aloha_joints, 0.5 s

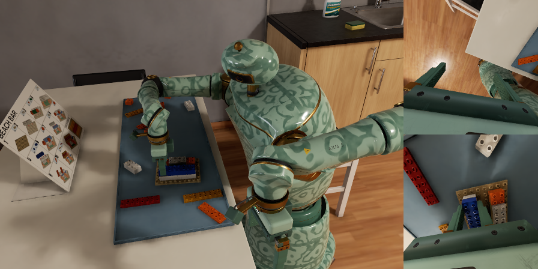R joints 114 23 -83 111 -126 119 62, 493 -53 57, 0 0 -100, -24 -97 0, 30. L joints 53 141 -23 126 163 -94 35, 351 433 194, 0 0 -100, 0 -100 0, 110. Torso joints 97. Base. Camera 590 838 792, -22 -80 -56, -95 29 -5
[0.918, 2.464, -0.405, 2.194, 2.845, -1.641, 0.611, 1.00, 1.989, 0.406, -1.450, 1.942, -2.204, 2.072, 1.085, 0.28, 0.097, 0.000, 0.000, 0.000]

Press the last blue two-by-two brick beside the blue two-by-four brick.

[0.921, 2.466, -0.404, 2.193, 2.848, -1.643, 0.611, 1.00, 1.988, 0.404, -1.454, 1.942, -2.205, 2.069, 1.087, 0.19, 0.097, 0.000, 0.000, 0.000]
